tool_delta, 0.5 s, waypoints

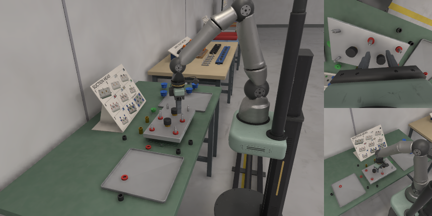R 56 550 1120, 0 100 0, 5 0 -100, 46. Base. Camera 700, -2 44 90, 100 5 0

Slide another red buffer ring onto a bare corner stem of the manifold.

R380646522500500500500 B500500500
